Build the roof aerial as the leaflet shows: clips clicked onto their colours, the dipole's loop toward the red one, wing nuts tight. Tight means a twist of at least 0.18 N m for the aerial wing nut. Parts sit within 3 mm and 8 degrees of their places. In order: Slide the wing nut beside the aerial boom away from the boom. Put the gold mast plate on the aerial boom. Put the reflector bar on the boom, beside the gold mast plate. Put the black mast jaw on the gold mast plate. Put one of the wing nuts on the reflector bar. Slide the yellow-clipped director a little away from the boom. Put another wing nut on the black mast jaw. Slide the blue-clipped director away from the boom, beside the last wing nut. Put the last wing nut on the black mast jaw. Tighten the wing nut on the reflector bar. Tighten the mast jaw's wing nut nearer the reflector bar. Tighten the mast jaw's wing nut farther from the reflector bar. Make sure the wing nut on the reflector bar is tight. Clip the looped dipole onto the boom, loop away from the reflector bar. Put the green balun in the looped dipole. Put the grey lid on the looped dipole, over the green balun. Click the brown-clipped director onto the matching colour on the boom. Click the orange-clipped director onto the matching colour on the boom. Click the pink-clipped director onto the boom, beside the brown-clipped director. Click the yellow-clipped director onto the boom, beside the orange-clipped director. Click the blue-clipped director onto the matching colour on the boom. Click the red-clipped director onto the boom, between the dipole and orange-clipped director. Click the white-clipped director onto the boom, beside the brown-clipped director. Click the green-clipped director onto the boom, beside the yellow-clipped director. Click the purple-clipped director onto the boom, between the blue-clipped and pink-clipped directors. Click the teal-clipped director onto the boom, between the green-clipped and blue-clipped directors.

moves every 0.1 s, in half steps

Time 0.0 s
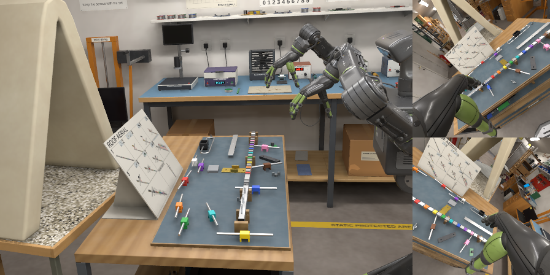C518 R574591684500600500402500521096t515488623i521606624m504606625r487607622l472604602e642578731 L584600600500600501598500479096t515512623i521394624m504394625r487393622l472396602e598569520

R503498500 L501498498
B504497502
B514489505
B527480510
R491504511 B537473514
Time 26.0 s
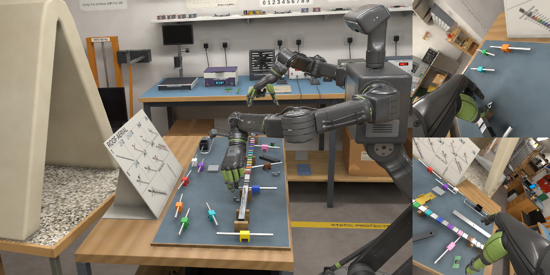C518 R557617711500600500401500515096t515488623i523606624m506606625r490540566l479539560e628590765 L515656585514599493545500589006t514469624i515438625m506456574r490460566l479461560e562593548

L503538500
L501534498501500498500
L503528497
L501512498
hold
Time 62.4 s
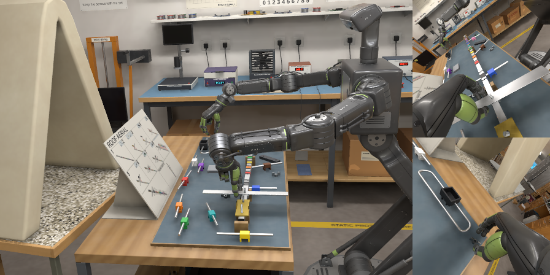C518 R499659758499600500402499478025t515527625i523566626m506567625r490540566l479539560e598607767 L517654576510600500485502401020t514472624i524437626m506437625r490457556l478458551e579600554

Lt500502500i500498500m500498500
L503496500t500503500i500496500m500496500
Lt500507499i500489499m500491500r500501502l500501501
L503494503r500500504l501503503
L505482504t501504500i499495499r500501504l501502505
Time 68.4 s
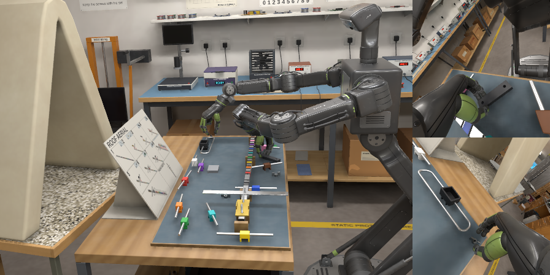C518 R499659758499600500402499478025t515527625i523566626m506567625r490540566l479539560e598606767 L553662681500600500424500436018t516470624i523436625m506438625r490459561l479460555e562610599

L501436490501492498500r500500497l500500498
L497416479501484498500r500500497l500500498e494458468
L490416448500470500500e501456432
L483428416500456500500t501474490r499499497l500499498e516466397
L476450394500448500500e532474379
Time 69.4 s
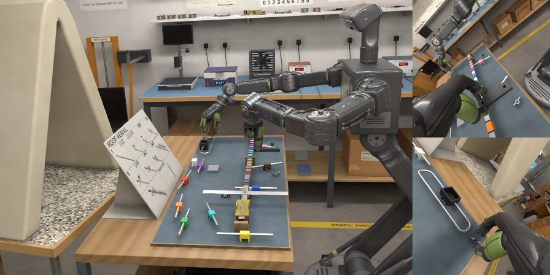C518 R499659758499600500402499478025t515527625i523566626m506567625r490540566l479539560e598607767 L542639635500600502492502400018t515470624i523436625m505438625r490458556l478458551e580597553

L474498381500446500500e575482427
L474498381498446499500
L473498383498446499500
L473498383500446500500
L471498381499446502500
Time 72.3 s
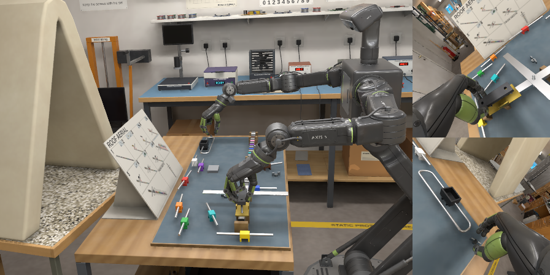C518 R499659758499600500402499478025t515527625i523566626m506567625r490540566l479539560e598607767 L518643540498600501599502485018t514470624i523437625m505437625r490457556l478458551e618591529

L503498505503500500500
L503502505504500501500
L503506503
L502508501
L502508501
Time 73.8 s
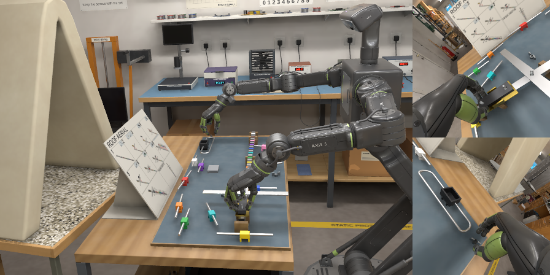C518 R499659758499600500402499478025t515527625i523566626m506567625r490540566l479539560e598607767 L518651541498600503599502485018t515471624i523437625m506438625r490457556l478458551e618592529

L504504501
hold
hold
R502510501 L502500501t502481494i499508498m499510496
R503520503499500502500 L502498501t500494499i500502500m500503499
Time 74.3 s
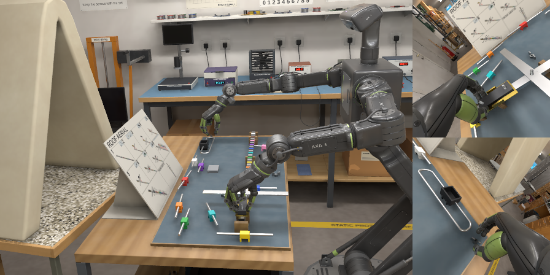C518 R499660758499600500402499478025t515527625i523566626m506567625r490540566l479539560e598607766 L518651541498600503599503485018t515471624i523437625m506438625r490457556l478458551e618592529

R504524501 Lt500501500i500499500m500499500
R503520503 Lt500503500i500497500m500497500
R502512501 Lt500505500i500495500m500494500r500500501
L503496503t500505500i500493500m500492500r500501502l500501501
L503482503t500503500i500496500m500495500r500502506l501502505
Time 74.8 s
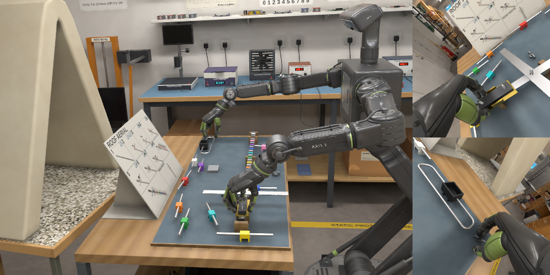C518 R499665758499600499402499478025t515526625i523566626m506567625r490540566l479539560e598609766 L518651541498600503599502485032t515477624i524430625m506430625r490458557l478459552e618592529

L503468500r500501504l500501504
L503464500r500501506l500500504
L502466501t500499500r500501505l500501504
Rt501501500 L502478501
Ll501501503
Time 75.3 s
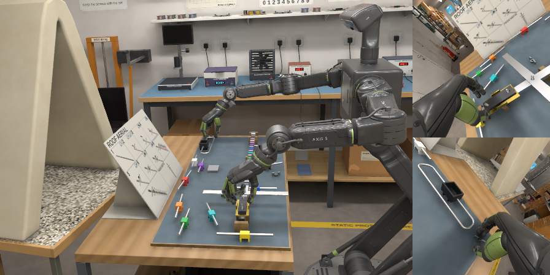C518 R499665758499600499402499478025t515526625i523566626m506567625r490540566l479539560e598609766 L518644541498600503599502485032t515477624i524430625m506429625r490460565l478461558e618591528

Lr500500501
hold
Rt500506500i500494500m500495500
L503496503
Rt500506500i500493500m500495500
Rt500506500i500493500m500495500
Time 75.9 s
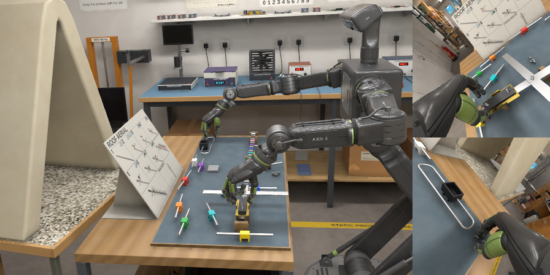C518 R499664758499600499402499478014t515532625i523560626m506562625r490540566l479539560e598609766 L518644541498600503599502485032t515476624i524430625m506429625r490460566l479461560e618591528

Rt500505500i500493500m500495500
Rt500507499i500493499m500495500
Rt500507499i500494499m500495500
Rt500502499i500498499m500497500
Rt501506498i499497499m500498499r500500499
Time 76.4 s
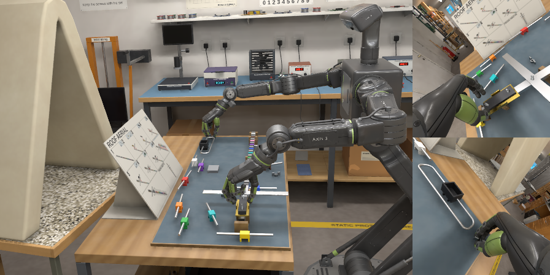C518 R499664758499600499402499478006t515535625i524554626m506557626r490540566l479539560e598609766 L518644541498600503599502485032t515476624i524430625m506429625r490460566l479461560e618591528

Rt501511496i499495498m500497497r500500497l500500498
R503496500t501513496m500496497
R503484500t501511497r500500497l500500497 L502488501
R502468501i498495498m500495498r500500497 L502480501
R503446503r500500497l501500498 L503482503
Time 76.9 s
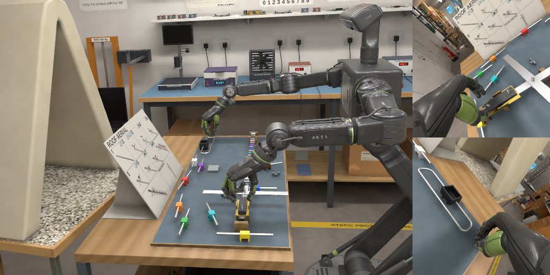C518 R499661758498600500403498478004t515537624i524553626m506558625r490540562l479539557e598608766 L518643541498600503599502485032t515476624i524430625m506429625r490460566l479461560e618591528

R503436503r500500497l501501498e498466509
R502442501
R503462500t502510497r500500497l500500498 L503498500
R503482503
R503492503r500501497l500500498
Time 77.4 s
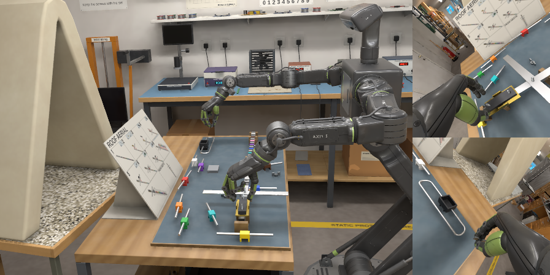C518 R499650758499600499402499478004t515537624i524553626m506558625r491540558l479540553e599602768 L518642541498600503599502485032t515476624i524430625m506429625r490460566l479461560e619591528

hold
hold
Rr499501499l500501499
B500505500
B500514500
Rm499494497r500502499l500501499 B500525500
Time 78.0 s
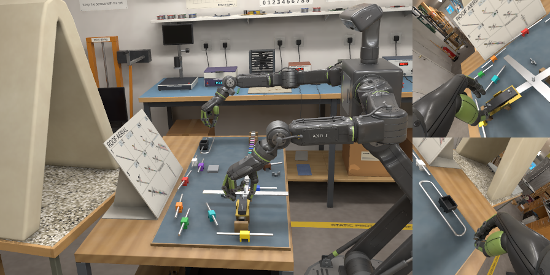C518 R499650757499600499402498478004t515537624i524553626m506558625r490541556l478541552e598602766 L518641539498600503599502485032t515476624i524430625m506429625r490460566l479461560e618591526

B500535500
B500543499
B500549499
B500554500
B500557500
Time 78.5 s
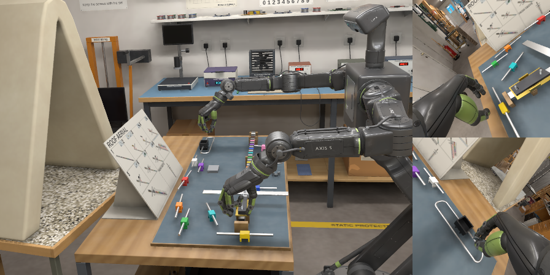C518 R495650732499600499402498478004t515536625i523553626m506557625r490543556l478542551e595602742 L514642515498600503599502485032t515476624i524430625m506429625r490460566l479461560e615591502

B500558499
B500558499
R502498501 B500555500
B500550500
B500543500
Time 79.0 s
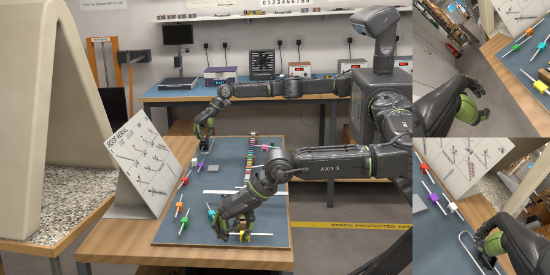C518 R491649701499600500402499478004t515536625i523553626m506557625r490543556l478542551e590602712 L509642484498600504599502485032t515476624i524430625m506429625r490460566l479461560e610591472

B500536499
B500527499
B500517500
hold
hold
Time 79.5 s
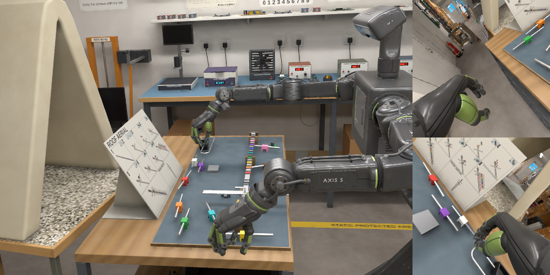C518 R489650689499600500402499478004t515536625i523553626m506557625r490543556l478542551e589602700 L507642472498600503599502484032t515476624i524430625m506429625r490460566l479461560e608591460

hold
hold
hold
hold
hold
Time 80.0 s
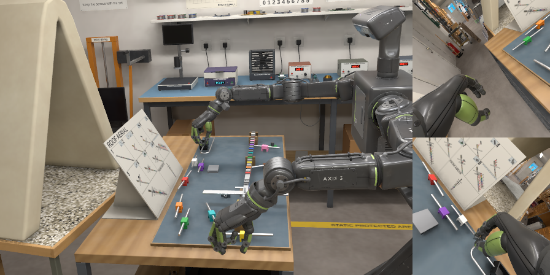C518 R489650690499600499402499478004t515536625i523553626m506557625r490543556l478542551e589602700 L507642473498600503599502485032t515476624i524430625m506429625r490460566l479461560e608591460

hold
hold
R505486494500498500500 L508500515500508500500t500495500i500504500m500505500
R509474481500494500500 L514504526500520500500
R517472451500488500500 L522510538500534500500i500504500m500505500
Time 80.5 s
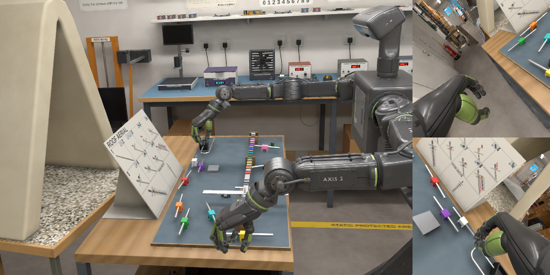C518 R489648689499600500403499477004t515536625i523553626m506557625r490543556l478542551e589601700 L508642475498600503598502480027t515474624i524432625m506432625r490460566l479461560e608591460

R527480420500482500500 L527512551499548502500t500499500i500501500m500501500
R533488396500474500500 L532516563499560502500t501495499i500503500m500503499r500500499l500500499
R537492386500470500500t501511496i499494498m500495498 L534516570498564499500t500499500i500501500m500501500r499500500l500500499
R538494381498468499500t501512496e494502492 L534518573498566499500t501495499i500503499m500503499r500500499
R539496383497468500500e485500487 L534518573500568500500t500499500i500501500m500501500r500500501l500500501
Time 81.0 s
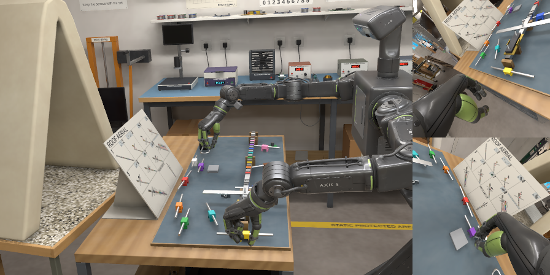C518 R498644660499600500411499454003t515537624i524553626m506557625r490543556l478542551e590602701 L517648492500600502572502430018t515469624i524436625m506436625r490460565l479461559e606592460

R538498381497470500500m500494498e480502480 L536518571500568500500t500495499i500503500m500502499r500500499l500500499
R539498383500470500500 L536518571499568502500t500501500i500499500m500500501r500500501l500500501
R539496383500468500500 L536518571499568502500t500502501i500500501m500499501
R539498383498468499500 L536518571500566500500i500499500
R538498381498470499500 L533514566500560500500t500502501
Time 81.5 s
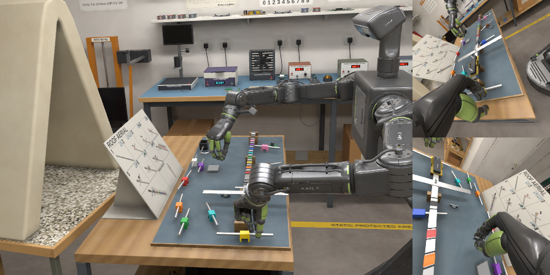C518 R508644627499600499429499430003t515537624i524553626m506558626r490543556l478542551e583603693 L526653511499600501516501401018t515469624i524437626m506437626r490460566l478461560e598596464

R539498383500470500500 L528512556500552500500
R539498383499468502500e464500444 L521510543500538500500
R539498383497468500500 L516506530500522500500
R538498381498470499500 L511502515500510500500
R538500384500470500500
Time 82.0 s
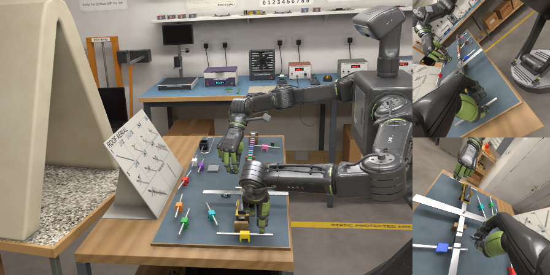C518 R518644594500600499452499412003t515537624i524553626m506558626r490543556l478542551e574604677 L531656521499600501485501401018t515470625i524437625m506436626r490460566l478461560e592600467

R534500394499474502500
R530502412499478502500
R522506442499484502500
R513510467500492500500t503511497m500493497e494500473
R506506487
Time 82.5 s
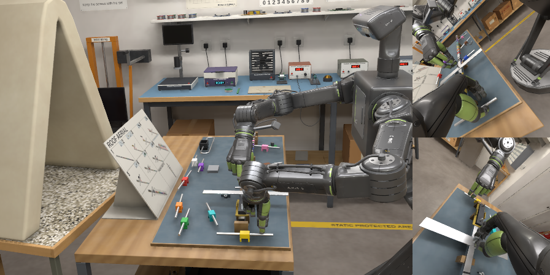C518 R525646573499600499469499405003t515537624i524553626m506557625r490543556l478542551e569605662 L531656521499600501485501401018t515470625i524437625m506436626r490460566l478461560e592600467

hold
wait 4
L503498500
hold
hold
hold
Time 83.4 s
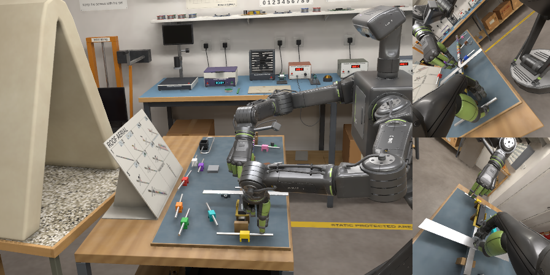C518 R524647573499600499468499405004t516536625i524553626m506557625r490543556l478542551e569605662 L531656521499600501485501401018t515470625i524437625m506436626r490460566l478461560e592600467

R503494508495500503500
R504492514492500503500
R504494511 L503498503
hold
R502496501
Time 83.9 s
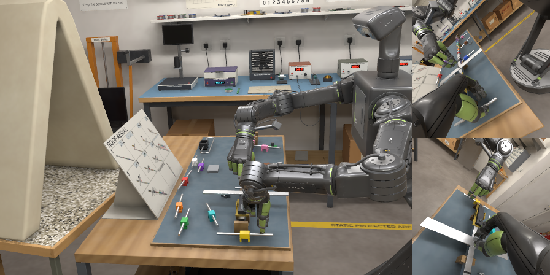C518 R525646574498600495469495405004t516536625i524553626m506557625r490543556l478542551e570606665 L531656521499600501485501401018t515470625i524437625m506436626r490460566l478461560e592600467

hold
R502496501499500502500
Rt501512496
R503500503
R502502501
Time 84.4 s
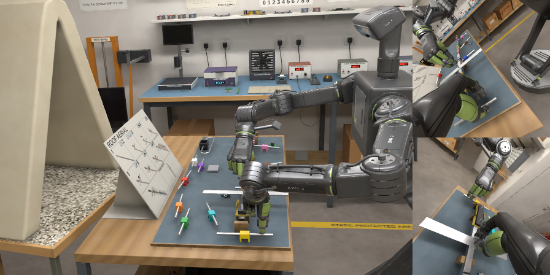C518 R525646574498600495469494405003t515537625i524553626m506557625r490543556l478542551e570606665 L531656521499600501485501401018t515470625i524437625m506436626r490460566l478461560e592600467

R502504501t501508497i499496498m499495497
R502504501
R503506503
R503508503m500496498r500500501
R503508503
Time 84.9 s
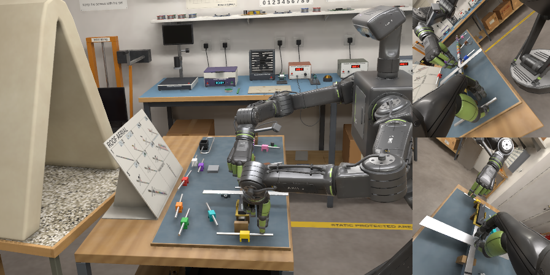C518 R524648574498600495469494405004t515536624i524553625m506556625r490543556l478542551e570608665 L531656521499600501485501401018t515470625i524437625m506436626r490460566l478461560e592600467

R502508501
R502508501
R502496501t501511497i499496499
Rr500500499
R502498501
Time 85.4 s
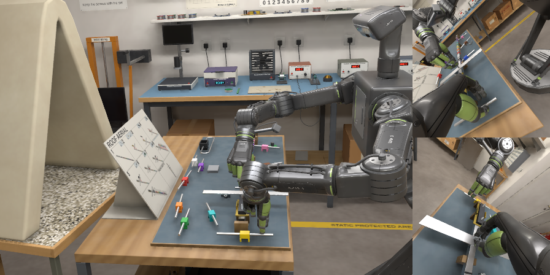C518 R524648574497600495469494405004t516536624i524553626m506557625r490543556l478542551e570608665 L531656521499600501485501401018t515470625i524437625m506436626r490460566l478461560e592600467

Ri498494498m500495498
hold
hold
R502496501498500499500
R499494502500500494500
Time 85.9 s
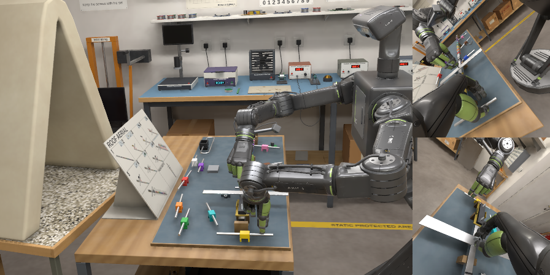C518 R524648574498600495469494405004t515536624i524553626m506557625r490543556l478542551e570608665 L531656521499600501485501401018t515470625i524437625m506436626r490460566l478461560e592600467

R497494500499500492500
R500498500500500494500
R503504500
R504508501
R502508501
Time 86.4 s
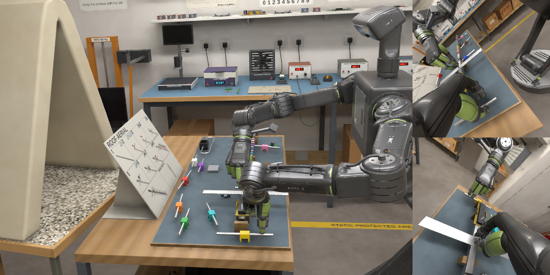C518 R524649574502600495468496405004t515536624i524553626m506557625r490543556l478542551e570609663 L531656521499600501485501401018t515470625i524437625m506436626r490460566l478461560e592600467

R502506501
R502506501
R503508503
R503506503
hold
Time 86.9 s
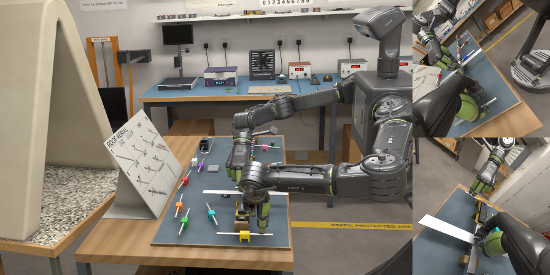C518 R524651574502600494468495405004t515536624i524553626m506557625r490543556l478542551e570610663 L531656521499600501485501401018t515470625i524437625m506436626r490460566l478461560e592600467

R502498501t501512497m500494498
hold
Rt501512496m500494497
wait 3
R502496501t500506498i499497499m500497499 L502508501
Rt500501500i500499500m500499500 L501520498500498500500
Rt500498500i500502500m500502500 L503524500
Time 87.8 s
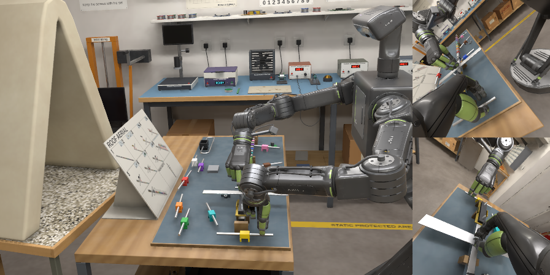C518 R524651574502600495468496405005t515536625i524553626m507557625r490543556l478542551e570610663 L531659521499600501485501401018t515470625i524437625m506436626r490460566l478461560e592600467

Rt500496500i500504500m500504500 L502520501
Rt500492499i500513500m500509499r500499502l500499501 L502512501
R503494503i500513499m500508500r500498504l500498504
R503482503t500496500i500507500m500503501r500499503l501497504
R503470503t500500501i500501500m500500501r500499506l501499505
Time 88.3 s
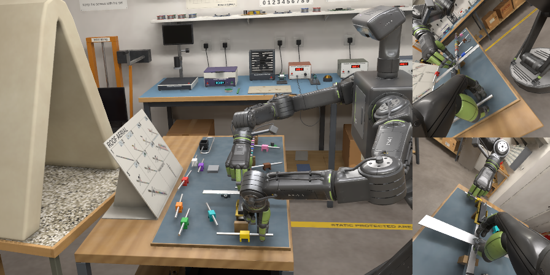C518 R524650574502600495468496405023t515528624i524565625m507566625r490541559l478540553e570609663 L531662521499600501486501401018t515470625i524437625m506436626r490460566l478461560e591601467

R503466503t500501500
R504468501t500501500l500500503
R503480500r500500502
Rr500500502l500500502
hold
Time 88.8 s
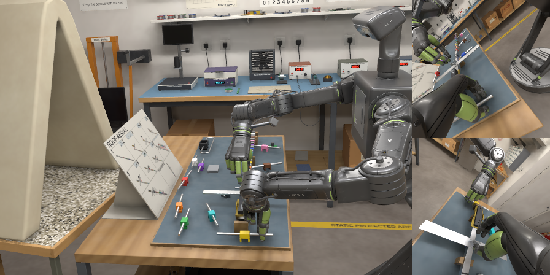C518 R524644574502600495468496405021t515529624i524565626m507565626r490541565l478539559e569606663 L531662521499600501486501401018t515470625i524437625m506436626r490460566l478461560e591601467

Rr500500502
Rr500499501
hold
Lt500494500i500504501m500506500
hold
Lt500494500i500505500m500506500
Lt500494500i500507500m500506500
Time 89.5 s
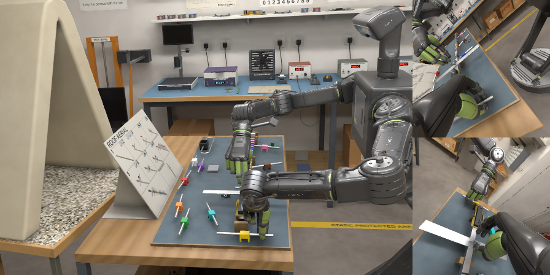C518 R524644574502600495468496405021t515529624i524565626m507565626r490540566l478539559e569606663 L531662521499600501486501401008t515464625i524441626m506442626r490460566l478461560e591601467

Lt500495500i500507500m500506500
Lt500500499i500507499m500501499
Lt500494498i499503499m500503498
Lt501488496i499503498m500504497r500500497l501500498
L510496501i499501499
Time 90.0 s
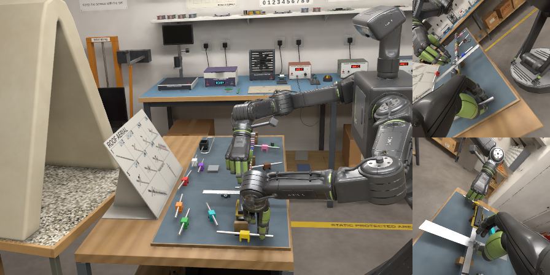C518 R524644574502600495468496405021t515529624i524565626m507565626r490540566l478539559e569606663 L531662521499600501486501401004t515463625i524445626m507444626r490460565l479461559e591601467

L524496500i499503498r500500497l501500497
L534498498t501491497i499504498m499505498r500500497l501500497
L537498498500502500500i499505498r500500497
L528496498r500500497l500500498
L514496499r500500497l500500498
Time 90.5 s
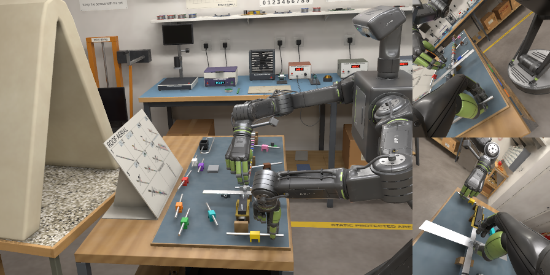C518 R524644574502600495468496405021t515529624i524565626m507565626r490540566l478539559e569606663 L538662520499600501485501401004t515463625i524444625m506444626r490460561l479461555e597599464

hold
hold
Lr500499499l500499499
Lt500495499i500502499m500502499
Lt499500500i500501500m500500501r500500501l500500501
L502496501t500502500i500498500m500498500r500501501l500501501
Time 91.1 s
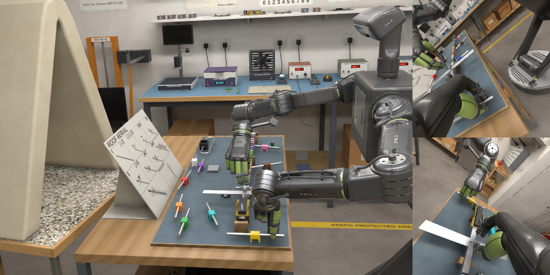C518 R524644574502600495468496405021t515529624i524565626m507565626r490540566l478539559e569606663 L538662520499600501485501401004t515463625i524444625m506444626r490460559l479460553e597599464

Lt500504500i500496500m500496500
Lt500507500i500492500m500492499r500500502l500500501
Lt500505500i500494500m500494500r500500502l500500503
L503490503m500497500l501500504
L503474503r500500502
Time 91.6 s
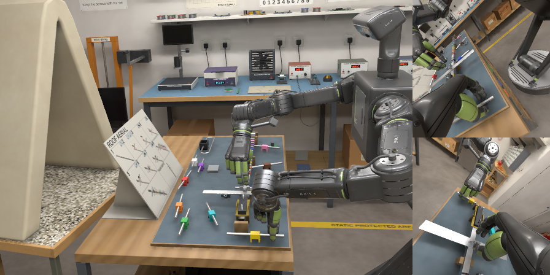C518 R524644574502600495468496405021t515529624i524565626m507565626r490540566l478539559e569606663 L538661520499600501485501401019t515470625i524437626m506436626r491461562l479461557e597599464

L502464501r500500502
L502464501r500500502l500500502
L504474501r500500502
hold
L502496501r499500502
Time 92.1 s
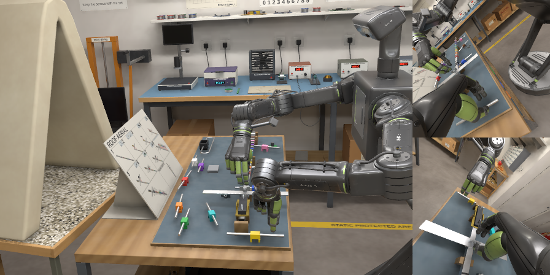C518 R524644574502600495468496405021t515529624i524565626m507565626r490540566l478539559e569606663 L538654520499600501485501401019t515470625i524437625m506436626r491461565l479461560e598597464

Lr499499501
hold
R506496508t500495500i500505500m500505500 L503488503t500503500i500497500m500497500
R514494518 L503472503
R528492532 L497454516499502502500
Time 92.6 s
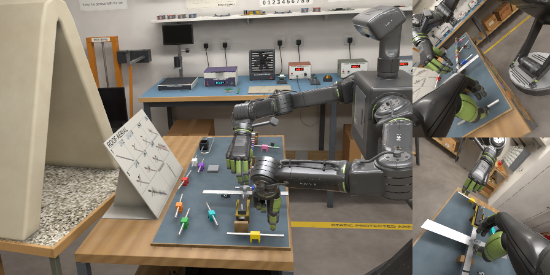C518 R524644575502600495468496405026t515526624i524567626m507568626r490540566l478539559e570606665 L538653520499600501485501401021t515472625i524435625m506435626r490460566l479461560e598597464

R541492550i500502500 L486442543499504502500
R554490566 L473444573500506500500
R562488578e536496583 L464460599500506500500e421510545
R562488578 L456476613500506500500e412512558
R557488569 L454486616500506500500e408514571
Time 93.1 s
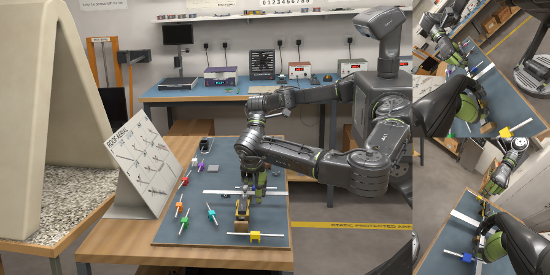C518 R539641593501600494468495405031t515524624i524570626m507570626r490540566l478539559e578606685 L530640540499600501480501402025t515473625i524434626m506434626r490460566l479461560e582599473

R544492552 L456494616500508500500e410510581
R532494533 L456496616499508502500
R518494519 L455500615499506502500
L456506616502506501500
L456516613502508501500
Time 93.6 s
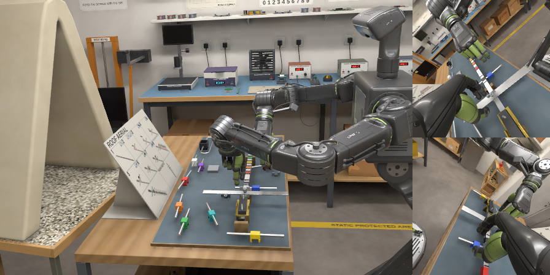C518 R546640601502600494468495405031t515524624i524570626m507570626r490540566l478539559e584606694 L517641572500600500473501404025t515473625i524434626m506434626r490460566l479461560e560602497

L456530611500508503500
L466548593500506503500e467514599
L478568561500504503500e483524571
L489570530e496530541
L498554509
